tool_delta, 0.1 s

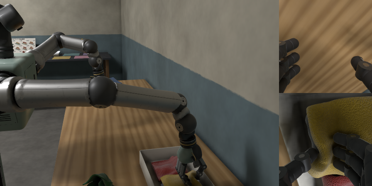R 203 603 863, 16 99 3, -97 17 -18, 22, tips 0 -21 145, 23 20 147, 0 19 146, -23 18 147. L -204 475 1435, 17 98 4, 68 -14 72, 79, tips 0 49 145, 23 -48 147, 0 -48 147, -23 -48 147. Base. Camera 674, 0 29 96, 100 0 0

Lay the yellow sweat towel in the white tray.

R500497496501500500509t500496500i500509500m500507500r500505500 L500500500500500500501t500500500i500500500m500500500r500500500 B500500500
